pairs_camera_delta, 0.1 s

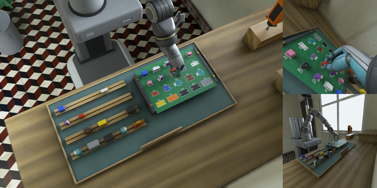R 108 -82 822, -1 38 92, 45 83 -34, 6, tips 13 29 105, 21 47 106, 6 49 105. Base. Camera 796, 1 -38 -92

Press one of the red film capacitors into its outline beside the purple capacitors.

position x=+1 y=+2 z=+1 rotation rx=-0.1 ry=+0.7 rz=+1.9 grip=-6 thumb thumb_x=+2 thumb_y=+15 thumb_z=-5 index index_x=-2 index_y=-8 index_z=-3 middle middle_x=-1 middle_y=-5 middle_z=-2 | base forward=+0 left=+0 turn_left=+0.0
